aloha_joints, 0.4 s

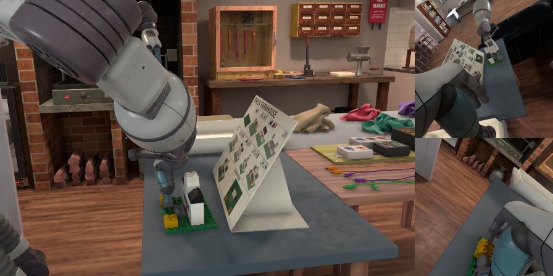R joints 88 70 -112 120 86 -24 -37, 453 -225 791, 3 2 -100, 24 97 3, 14, tips 25 34 133, 26 80 135, 9 56 79. L joints 80 68 -56 109 112 -78 -52, 580 297 1107, 0 0 -100, -1 100 0, 46, tips 22 -25 153, 33 -91 155, 9 -91 154. Torso joints 515. Base. Camera 167 -1130 1224, 40 88 -26, 91 -42 -2
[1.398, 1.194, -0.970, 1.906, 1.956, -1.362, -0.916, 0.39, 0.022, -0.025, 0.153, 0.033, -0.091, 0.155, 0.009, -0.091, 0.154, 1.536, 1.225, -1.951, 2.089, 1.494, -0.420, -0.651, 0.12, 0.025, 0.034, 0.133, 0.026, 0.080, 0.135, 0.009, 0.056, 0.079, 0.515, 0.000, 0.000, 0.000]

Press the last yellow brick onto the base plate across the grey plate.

[1.401, 1.191, -0.969, 1.904, 1.956, -1.364, -0.914, 0.39, 0.022, -0.025, 0.153, 0.033, -0.091, 0.155, 0.009, -0.091, 0.154, 1.526, 1.218, -1.953, 2.076, 1.497, -0.411, -0.663, 0.00, 0.026, 0.045, 0.128, 0.028, 0.066, 0.130, 0.009, 0.056, 0.079, 0.515, 0.000, 0.000, 0.000]
